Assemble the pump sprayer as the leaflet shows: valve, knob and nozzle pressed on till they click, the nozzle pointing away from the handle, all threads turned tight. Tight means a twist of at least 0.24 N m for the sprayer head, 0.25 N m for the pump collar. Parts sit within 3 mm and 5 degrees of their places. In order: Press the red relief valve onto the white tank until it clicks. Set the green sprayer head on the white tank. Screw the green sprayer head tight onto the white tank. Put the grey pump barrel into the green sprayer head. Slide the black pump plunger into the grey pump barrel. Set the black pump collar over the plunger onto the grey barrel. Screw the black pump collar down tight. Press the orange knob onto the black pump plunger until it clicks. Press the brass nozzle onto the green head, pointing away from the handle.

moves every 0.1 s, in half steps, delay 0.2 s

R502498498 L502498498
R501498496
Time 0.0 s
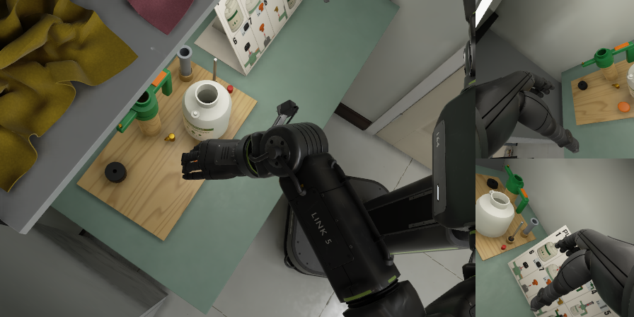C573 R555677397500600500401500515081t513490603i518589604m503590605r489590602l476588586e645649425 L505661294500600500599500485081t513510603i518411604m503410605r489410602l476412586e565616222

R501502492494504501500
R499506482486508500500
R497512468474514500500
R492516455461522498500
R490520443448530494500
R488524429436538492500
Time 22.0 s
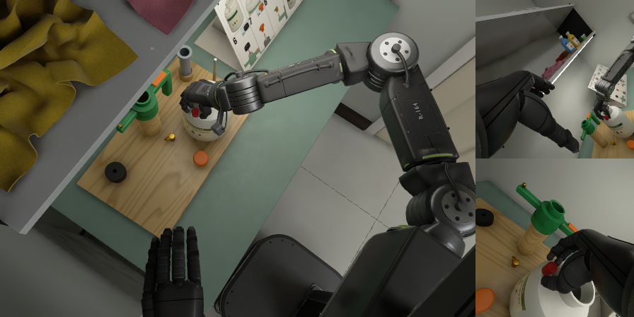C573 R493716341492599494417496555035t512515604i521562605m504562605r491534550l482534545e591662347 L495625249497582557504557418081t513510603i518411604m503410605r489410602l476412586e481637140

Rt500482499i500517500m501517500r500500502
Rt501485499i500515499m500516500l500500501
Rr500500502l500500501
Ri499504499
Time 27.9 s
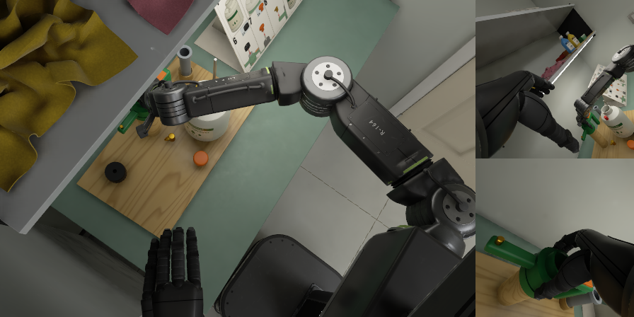C573 R462714346492599509433488573059t512501606i520572605m505573605r492534552l482534546e557662332 L495626249497582557504557418081t513510603i518411604m503410605r489410602l476412586e482637140

R502428498t502535497r500500498l500500498
R501412496
R503404493502500502500
R512404488505500505500m500482496r500501498l500501499
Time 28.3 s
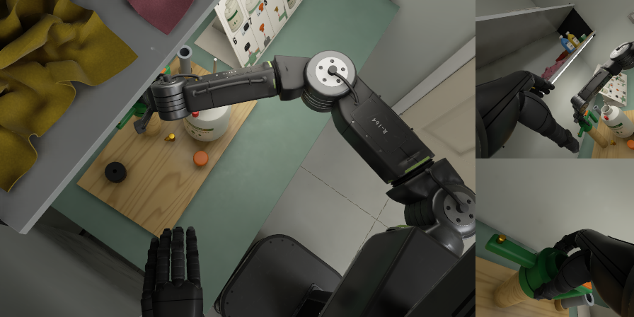C573 R462706346491599509433488573059t513501606i520572605m505572605r492534550l482534544e557659333 L495625249497582557504557418081t513510603i518411604m503410605r489410602l476412586e481637140

R524408484510500512500e529456517
R538404475516500522500e549458528
R550394469519498529500e560456533
R555392466519496527500e560454529
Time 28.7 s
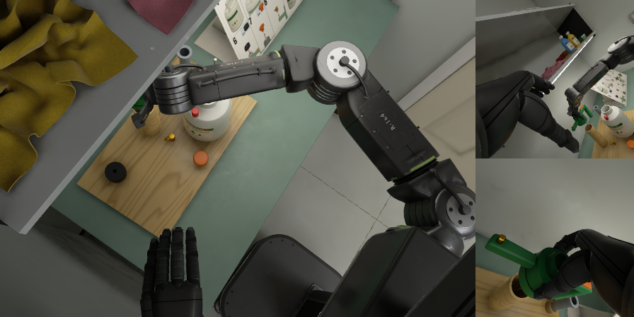C573 R464690344486598513434481572059t513501606i520572605m505572605r492535548l482535543e561651335 L495625249498582557504557418081t513510603i518411604m503410605r489410602l476412586e482637140

R556400468516490522500e560442522
R562420473516472512500e575450526
R570442480518450501500
R583462488523428494500
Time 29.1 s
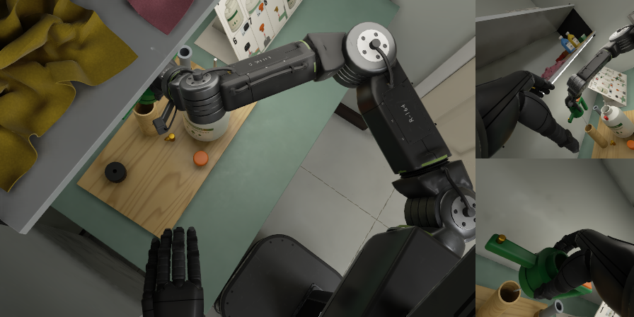C573 R470676339473594521435466568059t513501606i520572605m505572605r492535547l482535543e569645339 L495625249497582557504557418081t513510603i518411604m503410605r489410602l476412586e482637140

R592472493527414489500
R601476497529408489500
R606476503529408489500
R613468510527414491500
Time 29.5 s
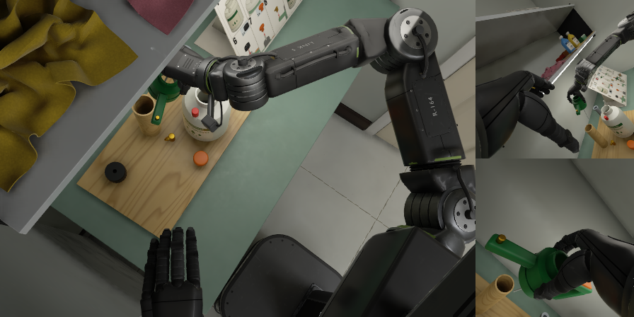C573 R484669337467592522412462529059t513501606i520572605m505572605r492535547l482535543e591641346 L495625249498582557504557418081t513510603i518411604m503410605r489410602l476412586e481637140

R616464517525424492500
R609468522523430492500
R597478522523432490500t500534497r500501499
R578500519522430488500
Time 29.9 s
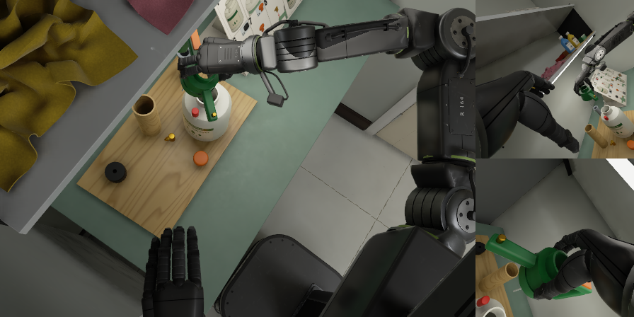C573 R499665339464591520407465489059t513501606i520572605m505572605r492535547l482535543e608642347 L495625249498582557504557418081t513510603i518411604m503410605r489410602l476412586e481637140

R561518514522432488500
R540534508517446491500
R523540502510464496500
R512534500
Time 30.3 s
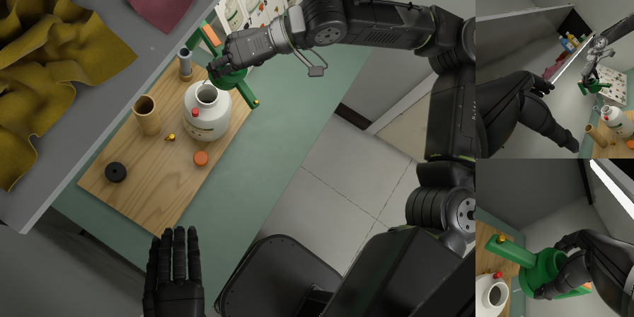C573 R512666342462591518417476449059t513501606i520572605m505572605r492536547l482535543e619646346 L495625249497582557504557418081t513510603i518411604m503410605r489410602l476412586e481637140

hold
hold
hold
hold
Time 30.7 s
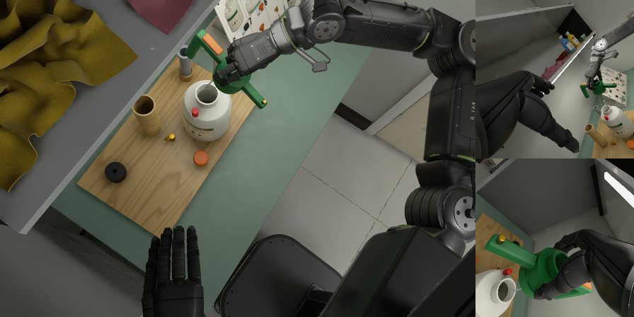C573 R513670343461591516421477443059t513501606i520572605m505572605r492536547l482535543e620648346 L495625249497582557504557418081t513510603i518411604m503410605r489410602l476412586e481637140

R493502497497500492500
R486508498493500485500
R475526506490500477500e449488509
R464544518488500478500e437492509
R456562528486500476500
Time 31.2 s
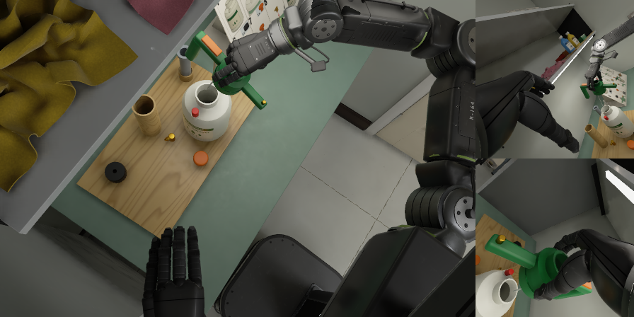C573 R512671342465593514421479443059t513501606i520572605m505572605r492536547l482535543e616648346 L495625249497582557504557418081t513510603i518411604m503410605r489410602l476412586e481637140

R453572532486500476500
R455576534486502478500
R461578531487502480500
R469578523489502486500
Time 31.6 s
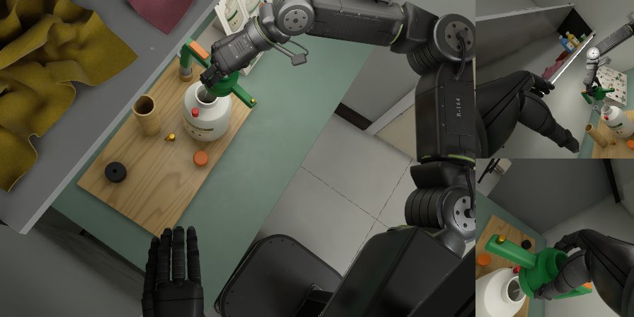C573 R507680346477597508419485444059t513501606i520572605m505572605r492536547l482535543e608648347 L495626249497582557504557418081t513510603i518411604m503410605r489410602l476412586e481637140

R479576518
R488570510e472526501
R495558505e482520501
R500538502e494508499
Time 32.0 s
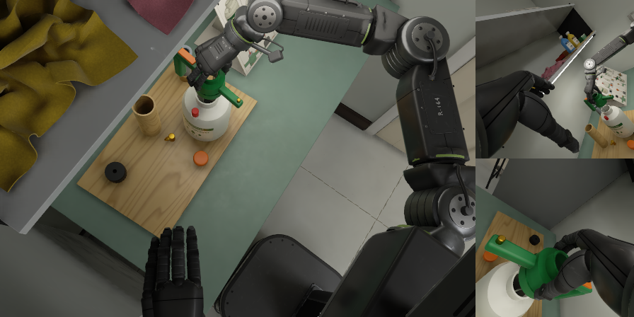C573 R501692350486599501417489445059t513501606i520572605m505572605r492536547l482535543e597652348 L495625249497582557504557418081t513510603i518411604m503410605r489410602l476412586e481637140

R502520500e496508501
Re496506501
hold
hold
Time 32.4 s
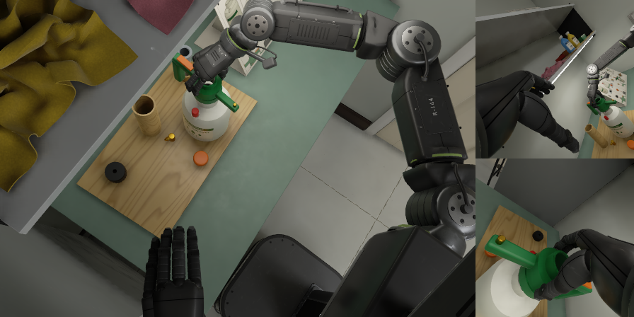C573 R500700351486599501417489446059t513501606i520572605m505572605r492536547l482535543e596654348 L495626249497582557504557418081t513510603i518411604m503410605r489410602l476412586e482637140

hold
R502510498
R504522497
R504534497
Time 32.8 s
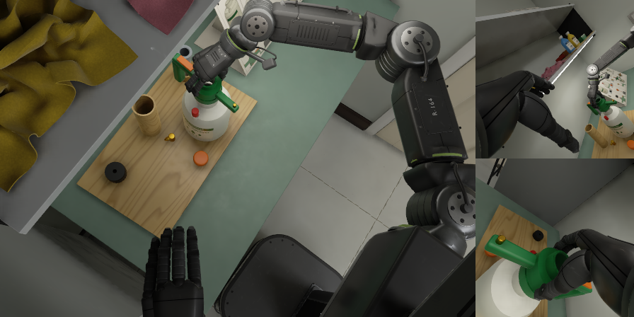C573 R500700351486599501417489446059t513501606i520572605m505572605r492536547l482535543e596654348 L495625249497582557504557418081t513510603i518411604m503410605r489410602l476412586e482637140

R504534497
R502526498
hold
hold
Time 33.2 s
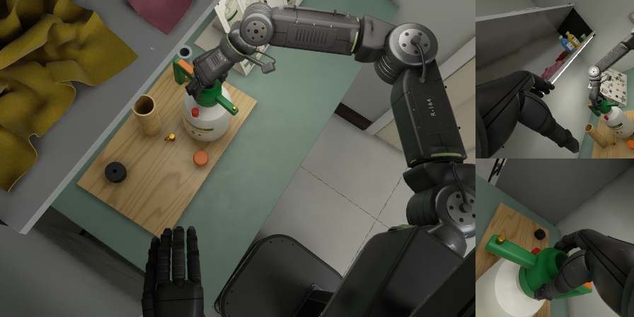C573 R500705351486599501417489446059t513501606i520572605m505572605r492536547l482535543e596657348 L495625249497582557504557418081t513510603i518411604m503410605r489410602l476412586e482637140

hold
hold
R500508500500538498500e518480501 Le500500502
R500510500500576498500
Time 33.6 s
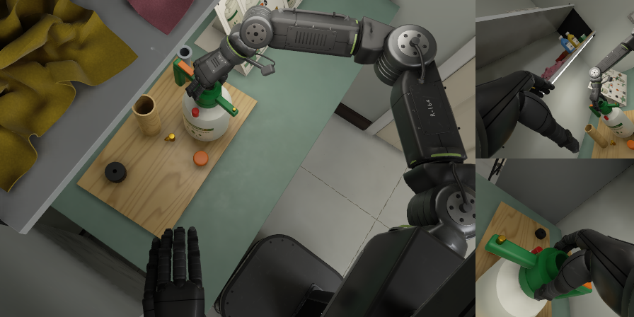C573 R500706351486599501417489446059t512501606i520572605m505572605r492536547l482535543e596657348 L495625249497582557504557418081t513510603i518411604m503410605r489410602l476412586e482637140

R500510500500604500500
R500510498500610502500
R504500497499588504500e510472498
R509490494499556504500
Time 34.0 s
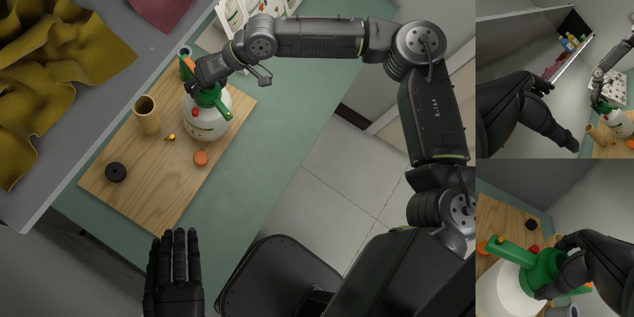C573 R500706351488599506404490473058t512501606i520571605m505572605r492536547l482535543e599652348 L495625248497582557504557418081t513510603i518411604m503410605r489410602l476412586e482637140

R517484491t504534498i499481498
R524484486
R529486481
R531492479
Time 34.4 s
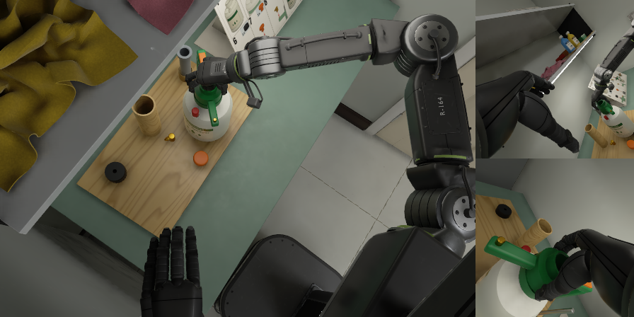C573 R501705351489599509401488511059t513500606i520571605m505572605r492536547l482535543e603649348 L495626249498582557504557418081t513510603i518411604m503410605r489410602l476412586e482637140

R527500481
R524506484
R516508489
hold
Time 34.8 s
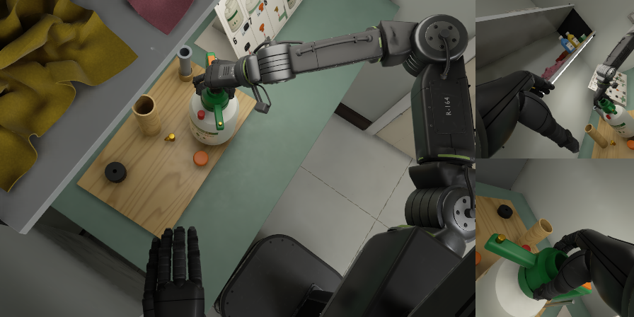C573 R505705348489599510401488512059t514500606i520571605m505572605r492536547l482535543e607649348 L495625249497582557504557418081t513510603i518411604m503410605r489410602l476412586e482637140

hold
R504498497
hold
Rt500534498r500501500
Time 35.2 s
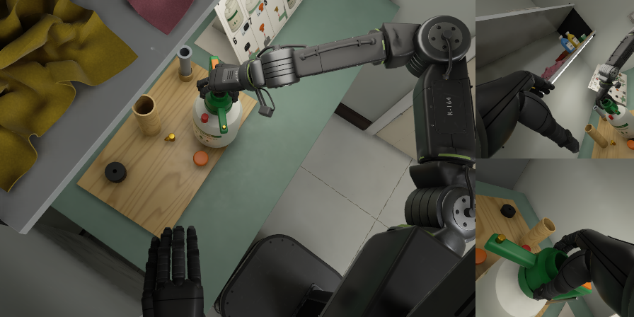C573 R507706347489599509401488512059t514500606i520571605m505572605r492536547l482535543e608649348 L495625249497582557504557418081t513510603i518411604m503410605r489410602l476412586e482637140

Rt500533498i499482498m500484497
Rt500516501i499491500m500492499
Rt501500500i499500500m499500500r500499500
Rt500499500i500501500m500501500
Rt500499500i500501500m500501500
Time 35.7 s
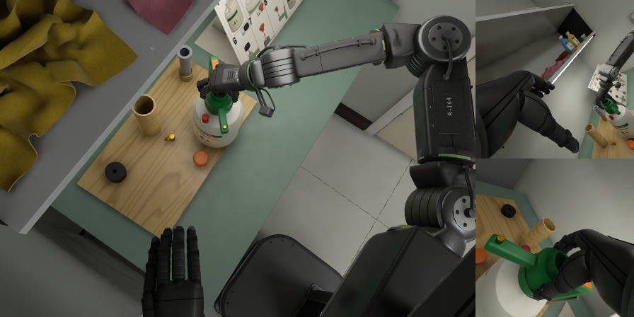C573 R507706347489599509401488512059t513500606i520572605m506572605r492536547l482535543e608649348 L495625249497582557504557418081t513510603i518411604m503410605r489410602l476412586e482637140

Rt500499500i500502500m500502500
Rt500498500i500503500m500503500
Rt499494499i500511500m500510500r500500501l500499502
Rt499493498i500509500m500510500r500499505l500499504
Rt499494498i500507500r500499504l501498504
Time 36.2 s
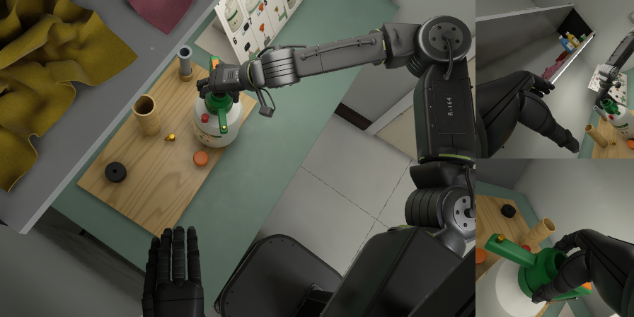C573 R507706347489599509401488512066t514496605i520575605m505575605r492535547l482535543e608649348 L495625249497582557504557418081t513510603i518411604m503410605r489410602l476412586e482637140

Rt500497499i500502500l500500502
Rt500501500r500498503l500500501
Rr500499503l500500501
R502490500500500498500t500503501l501499502
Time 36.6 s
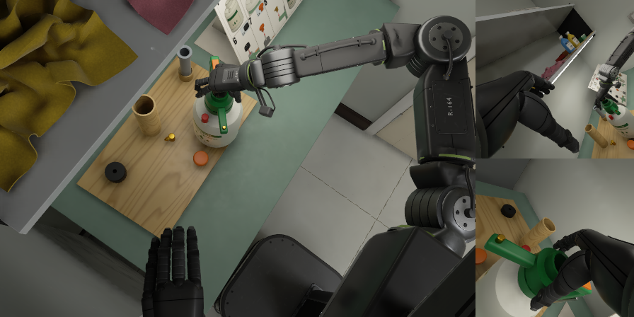C573 R507706347489599509401488512081t513490603i520586605m505585605r492534551l482533547e608649348 L495625249497582557504557418081t513510603i518411604m503410605r489410602l476412586e482637140

R502476500497500496500r500501502l501500503
R502462500494494491500l500500501
R502452502489486486500l500500501
R504452501487480484500
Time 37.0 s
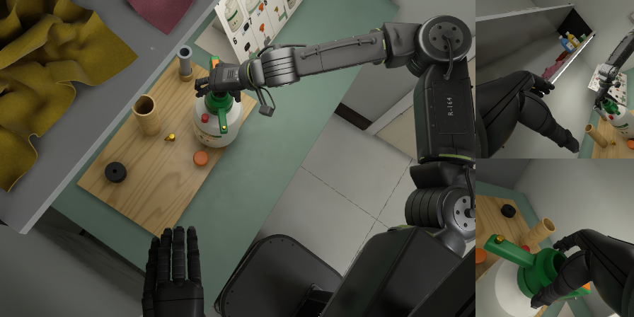C573 R507704347490599509401489512080t513492604i520585606m505585605r492533554l482533549e608649348 L495625249497582557504557418081t513510603i518411604m503410605r489410602l476412586e482637140

R504458501487476484500
R504470499490480489500
hold
hold
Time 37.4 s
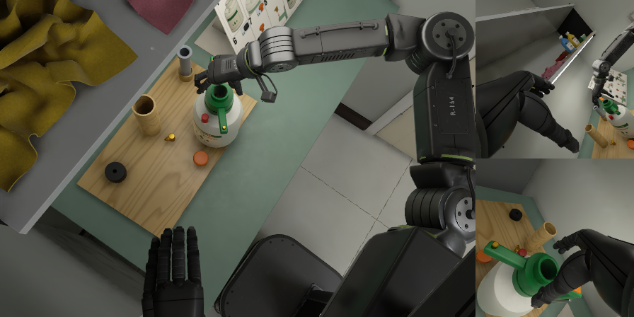C573 R508697347499600502400499502080t513493604i520585606m505585605r492534555l482533550e606646347 L495625249497582557504557418081t513510603i518411604m503410605r489410602l476412586e482637140

hold
hold
R502500500500496500500t500501500i500501500
R502500500500472500500t500507500i500496500m500494500
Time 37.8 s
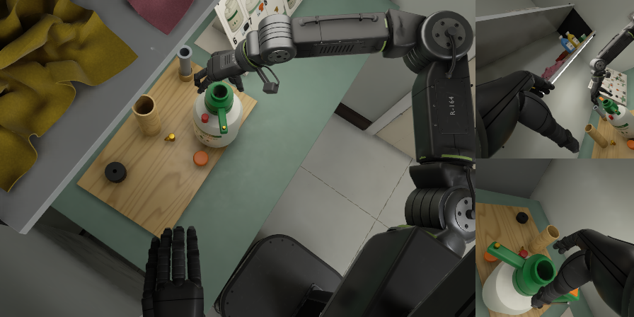C573 R508696347500600500400500498080t513493604i520585606m505585605r492534555l482533550e605646347 L495625249497582557504557418081t513510603i518411604m503410605r489410602l476412586e482637140

R502502500498446502500t500512500i500490500m500489500
R502502500498426502500t499512500m500489500
R502502498498416502500t499506500e464524502
R500500498498412502500t500505500i500494499m500495500
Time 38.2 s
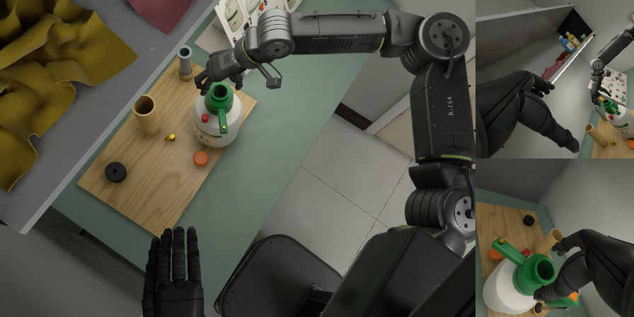C573 R508696347500600500402500482063t513502605i520577607m505577605r492534555l482533550e605647347 L495625249497582557504557418081t513510603i518411604m503410605r489410602l476412586e482637140

R500498498498410502500t500506500i500501500m500498500
R500498498498410502500t501518498i500495500m500492499r500500499l500501499
R502498498498416500500t500501500i500497500m500498500r499500500l500501500e424512492
R502498498500438500500t500508499i500493500m500494499
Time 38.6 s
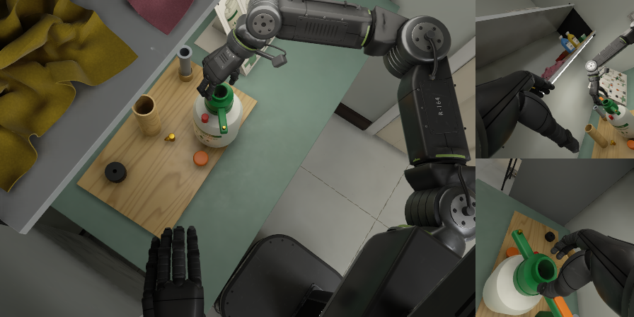C573 R508696347500600499420499439050t513510605i520574606m505571605r492534555l482533550e598651348 L495625249497582557504557418081t513510603i518411604m503410605r489410602l476412586e482637140

R502498498500464500500t500492500i500499499m500502500r500500501l500500501
Rt500494500
Ri500502500
hold
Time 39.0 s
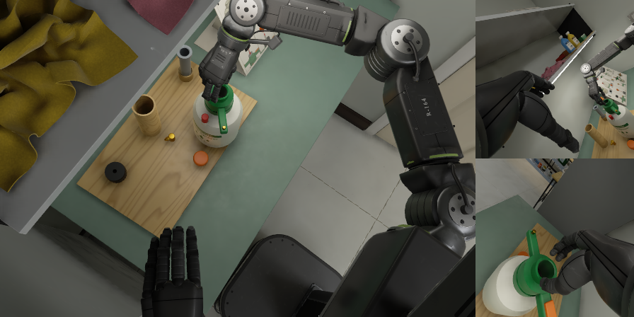C573 R508696347500600499444499417041t513514604i520568605m505567605r492534555l482533550e589652347 L495626249497582557504557418081t513510603i518411604m503410605r489410602l476412586e482637140

hold
R502516500
R502532500
R502548500502500502500
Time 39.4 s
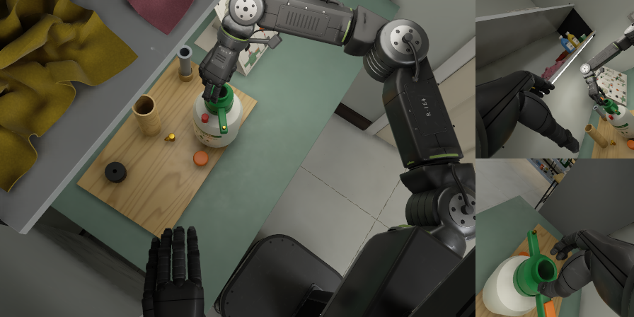C573 R508696347500600499445499417048t513510604i520570605m505569605r492534556l482533550e589652347 L495625249497582557504557418081t513510603i518411604m503410605r489410602l476412586e482637140

R502550500502508502500
R502536500502544502500e537506506 Le498502502
R504530499502584498500e566490507
R504530501502616498500m500501501
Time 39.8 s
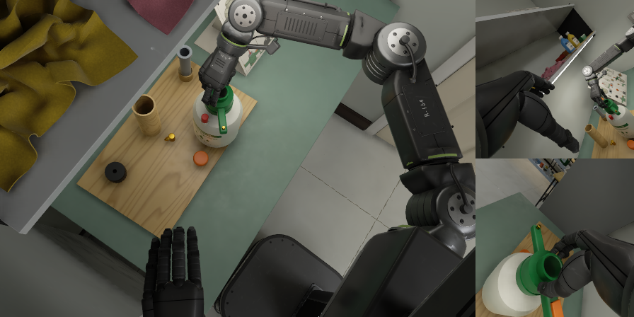C573 R507701347498600499443498418048t513509604i520570605m505569604r492534556l482533550e589654347 L495625249497582557504557418081t513510603i518411604m503410605r489410602l476412586e482637140

R503530504500632498500
R505530503500636498500m500502502
R502530502500636498500t502500501
R502530500500636498500
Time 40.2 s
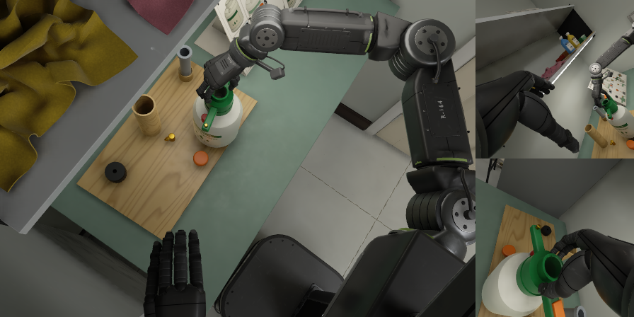C573 R508701347498600500407498464048t512509604i520570605m505569604r492534556l482533550e600651348 L496625248497582557504557418081t513510603i518411604m503410605r489410602l476412586e481637140

R502530500500636498500i500500501
R500530502498640498500e451482498
R501526504498636498500t503499500e428484496
R500500502500604498500t504499500i500499501m501501502
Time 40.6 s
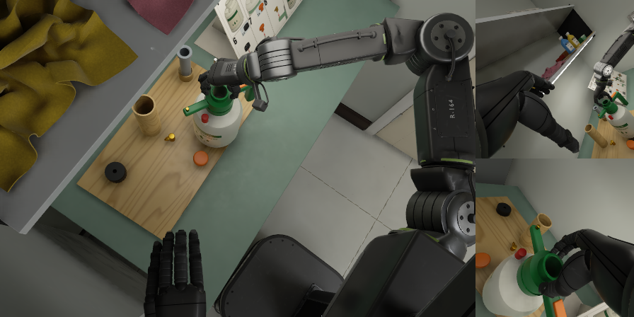C573 R508701347498600501406498535048t511510605i520570605m505570604r492534556l482533550e605646347 L496625248497582557504557418081t513510603i518411604m503410605r489410602l476412586e481638140

R500470502500558498500
R500462502499490496500t504499500
R500464502500430498500t501499500m500501501
R506478497500390498500t499500500m499499500e560508504
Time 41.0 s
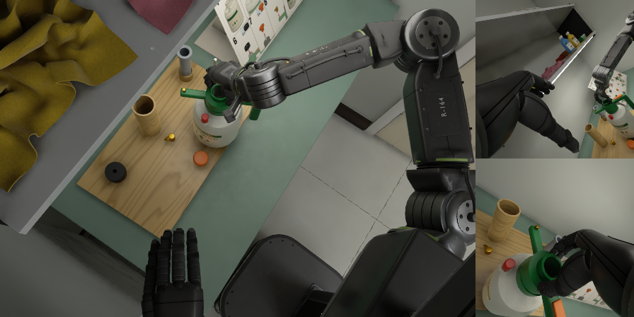C573 R507699347499600501435498576048t515509605i520569606m506571606r492534556l482533550e597642346 L494626249498582557504557418081t513510603i518411604m503410605r489410602l476412586e481637140

R508488497500370500500t498500500i500500499m499499499e551514504
R504494499500362502500
R501498504499360504500
R497498505499360504500
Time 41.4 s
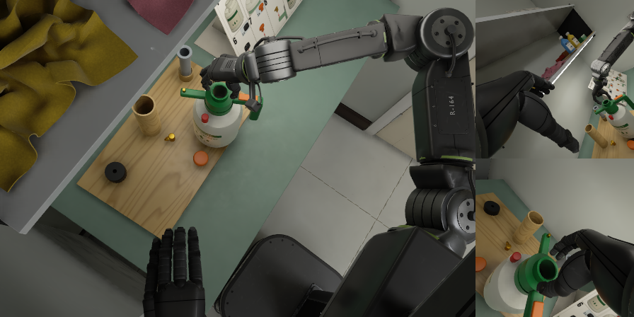C573 R508697347501600500405501532048t513509605i520569605m505570606r492534556l482533550e604643347 L496625249497582557504557418081t513510603i518411604m503410605r489410602l476412586e482637140

R498496502497360505500
R500494500497360505500
R501496496496364503500e402530494
R501512496496396503500
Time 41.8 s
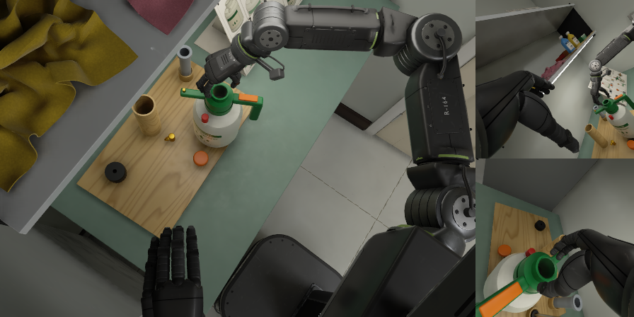C573 R508697348501600501409501458048t513509605i520569605m505570606r492534556l482533550e602648348 L495625249497582557504557418081t513510603i518411604m503410605r489410602l476412586e482637140

R499528494
R501544496
R502548498500496500500
R504538499500536500500e525508504
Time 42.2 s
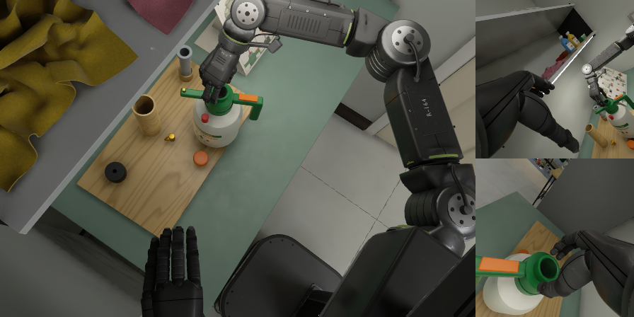C573 R508699347499600499443499418048t513509605i520569605m505570606r492534556l482533550e590653347 L495625249497582557504557418081t513510603i518411604m503410605r489410602l476412586e482637140

R504530501502578500500e560494508
R505528503500614498500e580478507
R505528505500632498500i500501501e584472504
R505528503498636498500m500501503e565462499
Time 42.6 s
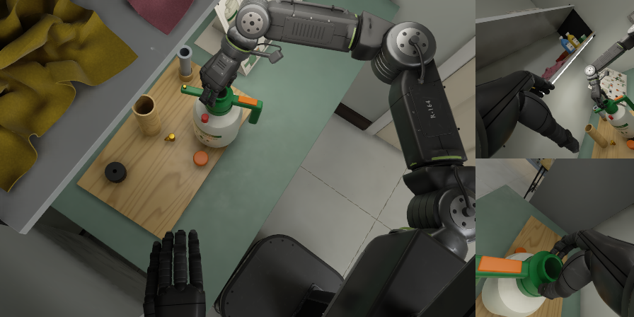C573 R507702347498600500427499431048t511508604i520569605m505569603r492534556l482533550e593654347 L496625248497582557504557418081t513510603i518411604m503410605r489410602l476412586e482637140

R505528503498636500500t502501500i500501501
R504530501498636500500t502501500
R504528499498638500500m500500503
R502528502498640500500
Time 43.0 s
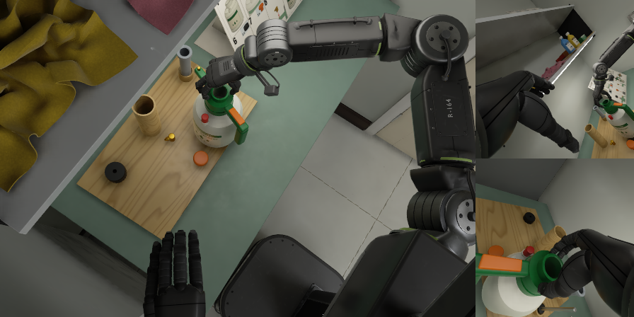C573 R508702347499600501400499497048t512509604i520569605m505570604r492534556l482533550e604648348 L496625248497582557504557418081t513510603i518411604m503410605r489410602l476412586e482637140

R500526502498638500500m501499504e430488495
R500500502498608500500
R500470502t503500501
R500462502498532498500
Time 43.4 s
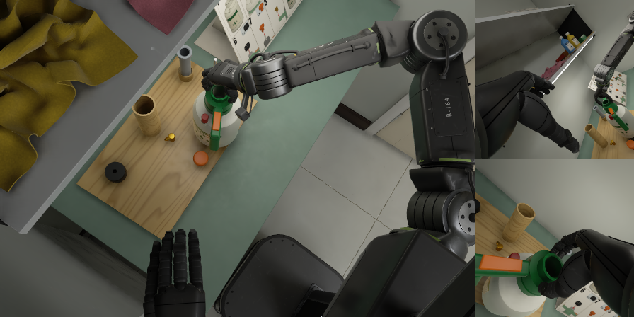C573 R508702347498600502424498565048t512509604i520570606m505570604r492534556l482533550e601644347 L496625248497582557504557418081t513510603i518411604m503410605r489410602l476412586e481637140

hold
R506478497t499500500m499500499
Rm499500498
hold
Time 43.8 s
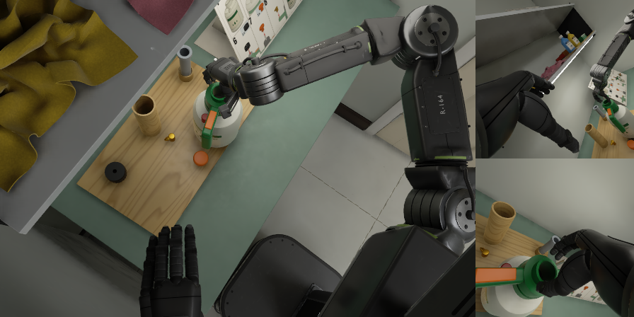C573 R507698348499600501439499579048t514509605i520570606m506570608r492534556l482533550e596641346 L495626250498582557504557418081t513510603i518411604m503410605r489410602l476412586e482637140

hold
hold
hold
R504498499500458500500
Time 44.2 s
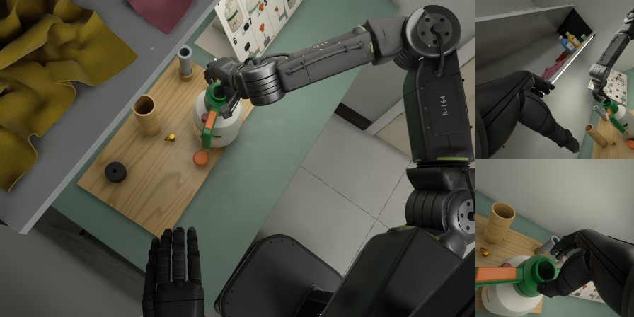C573 R508697347499600501439499579048t513509605i520570606m505570606r492534556l482533550e596640346 L495625249497582557504557418081t513510603i518411604m503410605r489410602l476412586e482637140

R504498499500414500500e554514505
R504498499500380500500
R504498501500366502500
R502498502500362502500
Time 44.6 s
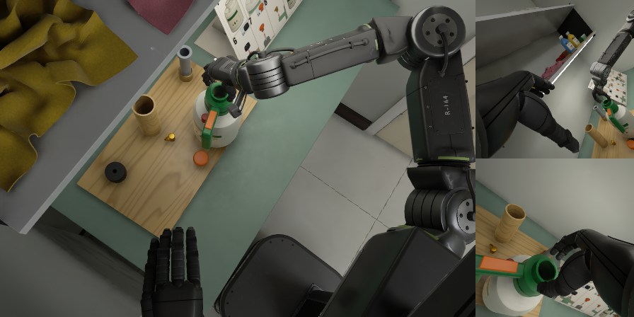C573 R508697347501600500416500555048t513509605i520570606m505570606r492534556l482533550e602642347 L495625249497582557504557418081t513510603i518411604m503410605r489410602l476412586e482637140

R501496504499360504500
R498496502499360504500
R498496502497358505500e446538503
R498496498497358505500
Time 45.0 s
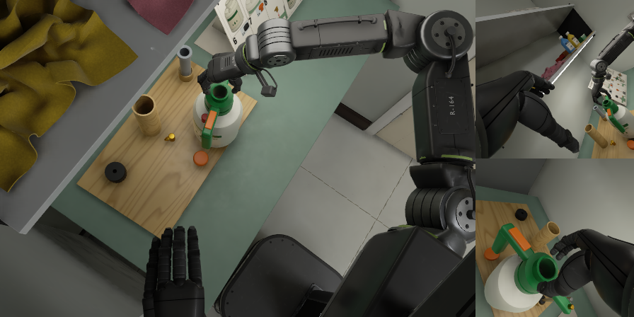C573 R508697347502600501400502493048t513509605i520570606m505570606r492534556l482533550e605645347 L495625249497582557504557418081t513510603i518411604m503410605r489410602l476412586e482637140

R499498496497364505500
R499512494497400505500
R501530496496442503500
R501544496e473518496 Le500500500
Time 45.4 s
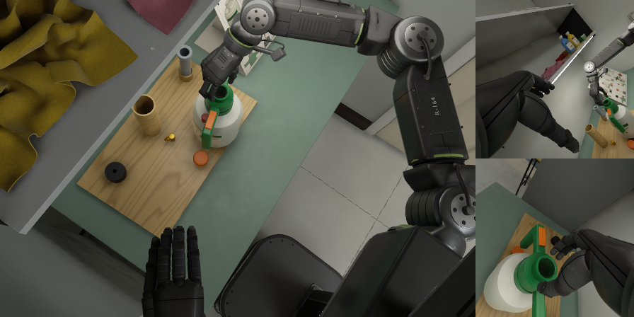C573 R508697348499600500436500423048t513509605i520570606m505570606r492534556l482533550e592652347 L495625249497582557504557418081t513510603i518411604m503410605r489410602l476412586e482637140

R504548497500500500500
R504536499502546500500
R504530501502594498500
R503530504500628498500e590480507
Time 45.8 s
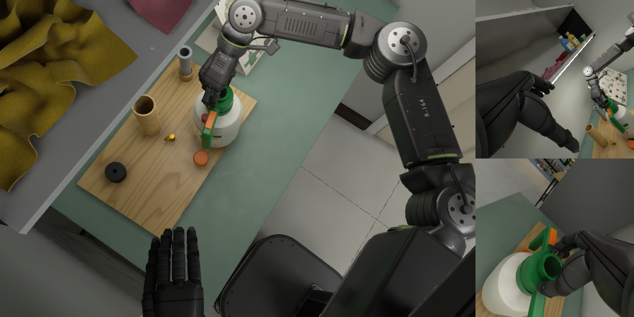C573 R507702347498600499443498418048t513509605i520570606m505569604r492534556l482533550e589654347 L495625249497582557504557418081t513510603i518411604m503410605r489410602l476412586e482637140

R503530506500642498500e580464503 Le497504505
R505530503498642500500e554452497
R504530501498638498500e534466496
R504530499498638498500i499499500m500501502e502484498
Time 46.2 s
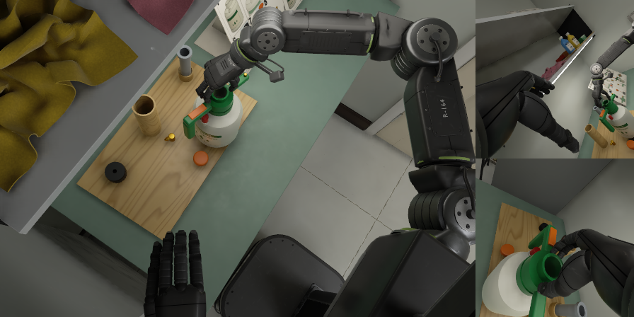C573 R508702347498600501405499469049t512509605i520570605m505569604r492534556l482533550e600651348 L496625248497582557504557418081t513510603i518411604m503410605r489410602l476412586e482636140

R502530502498644498500
R500528502500654500500m500500503
R500528502500660500500t503500499e401478490
R501516504500646500500t503500500i500498501e390462482
